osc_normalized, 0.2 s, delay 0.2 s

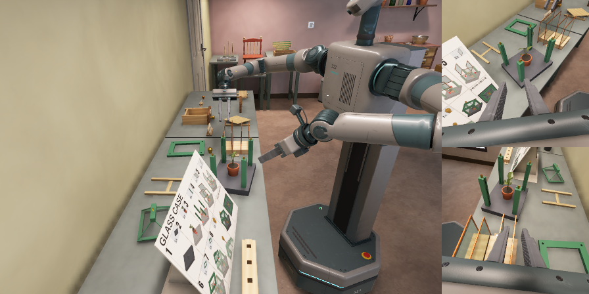R 556 -310 187, 26 67 -70, 93 -37 0, 28. L 561 188 243, 31 -66 -69, -90 -43 -1, 40. Base. Camera 936 887 724, -25 -84 -49, -95 30 -4

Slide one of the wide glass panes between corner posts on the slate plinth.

[-0.005, 0.014, -0.094, -0.005, -0.029, 0.000, 0.56, 0.000, -0.002, 0.001, 0.000, 0.000, 0.000, 0.38, 0.000, 0.000, 0.000]
